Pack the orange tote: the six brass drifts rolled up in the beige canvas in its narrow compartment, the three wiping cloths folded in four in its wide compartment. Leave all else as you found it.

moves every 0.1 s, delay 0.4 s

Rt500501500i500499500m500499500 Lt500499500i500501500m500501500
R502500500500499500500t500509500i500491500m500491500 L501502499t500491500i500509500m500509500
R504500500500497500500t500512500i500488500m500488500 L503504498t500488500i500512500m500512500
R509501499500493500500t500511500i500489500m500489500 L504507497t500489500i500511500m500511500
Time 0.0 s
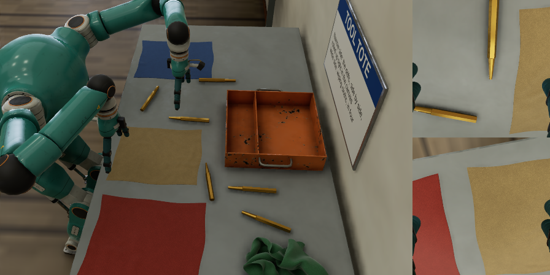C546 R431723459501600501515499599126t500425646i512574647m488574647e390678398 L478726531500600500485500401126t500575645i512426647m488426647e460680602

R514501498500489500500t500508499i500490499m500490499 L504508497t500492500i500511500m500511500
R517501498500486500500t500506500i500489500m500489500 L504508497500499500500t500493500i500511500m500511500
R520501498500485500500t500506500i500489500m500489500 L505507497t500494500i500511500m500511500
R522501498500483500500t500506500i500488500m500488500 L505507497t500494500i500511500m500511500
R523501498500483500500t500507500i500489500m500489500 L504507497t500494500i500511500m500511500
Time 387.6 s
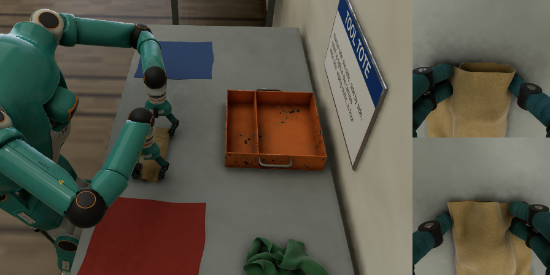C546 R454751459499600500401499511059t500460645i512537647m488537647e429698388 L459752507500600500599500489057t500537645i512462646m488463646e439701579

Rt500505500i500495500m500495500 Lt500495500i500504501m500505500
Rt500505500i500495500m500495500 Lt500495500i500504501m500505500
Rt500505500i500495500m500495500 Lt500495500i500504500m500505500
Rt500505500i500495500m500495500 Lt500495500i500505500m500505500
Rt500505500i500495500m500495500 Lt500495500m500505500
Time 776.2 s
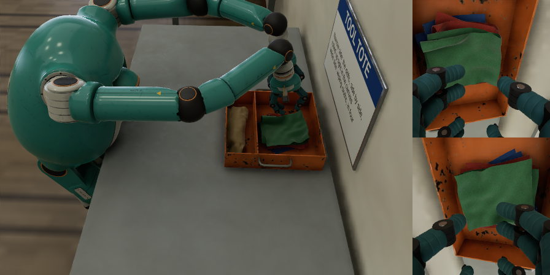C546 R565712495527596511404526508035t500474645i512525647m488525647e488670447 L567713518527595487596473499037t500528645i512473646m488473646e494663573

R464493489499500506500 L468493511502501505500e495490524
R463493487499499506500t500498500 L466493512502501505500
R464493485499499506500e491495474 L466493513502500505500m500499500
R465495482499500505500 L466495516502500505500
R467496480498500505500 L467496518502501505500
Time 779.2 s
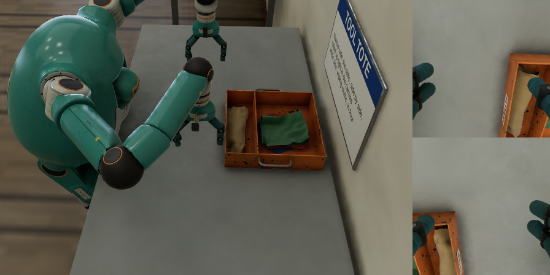C546 R494705452500600500400500505100t500441646i512558647m488558647e454665391 L500705554500600500600500495100t500559645i512443647m488442647e474652624

hold
hold
hold
hold
hold
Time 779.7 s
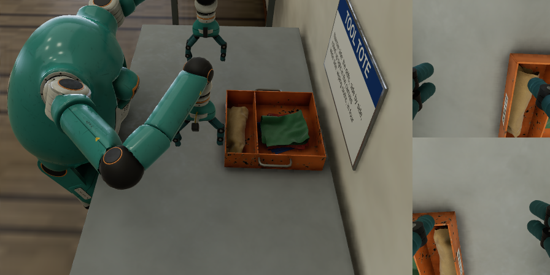C546 R494705452500600500400500505100t500441646i512558647m488558647e455665391 L500705554500600500600500495100t500559645i512443647m488442647e474652624

done
